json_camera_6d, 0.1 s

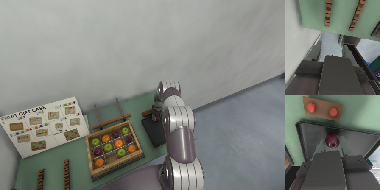R 111 171 995, 0 69 72, 72 -50 48, 51. L -494 471 539, 0 70 72, 92 -29 28, 70. Base. Camera 884, 0 -69 -72
{"right": {"position": [0.111, 0.171, 0.995], "rotation": [-0.695, -0.519, 0.497, 0.719, -0.502, 0.481], "gripper": 0.051}, "left": {"position": [-0.494, 0.471, 0.539], "rotation": [-0.399, -0.659, 0.638, 0.917, -0.287, 0.277], "gripper": 0.070}, "base": [0.000, 0.000, 0.000]}

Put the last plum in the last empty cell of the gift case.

{"right": {"position": [0.110, 0.170, 0.995], "rotation": [-0.695, -0.519, 0.497, 0.719, -0.502, 0.482], "gripper": 0.048}, "left": {"position": [-0.493, 0.470, 0.539], "rotation": [-0.399, -0.659, 0.638, 0.917, -0.287, 0.277], "gripper": 0.070}, "base": [0.000, 0.000, 0.000]}
